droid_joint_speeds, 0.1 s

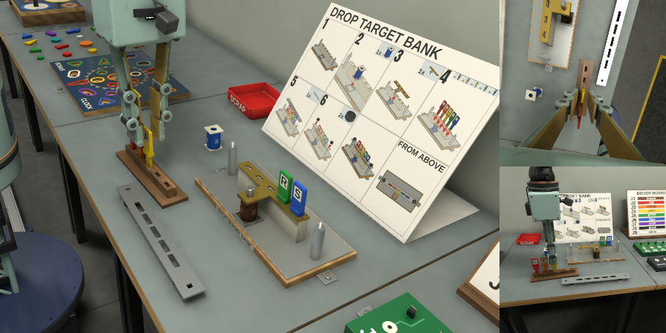R joints 60 29 128 0 23 -155, 323 -504 101, 0 0 -100, -100 -8 0, 26. Torso joints 143. Base. Camera 81 -1218 506, 45 71 -54, 86 -51 6

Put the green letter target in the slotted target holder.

[0.00, 0.00, 0.00, 0.00, 0.00, 0.00, 0.85, 0.000, 0.000, 0.000, 0.00]
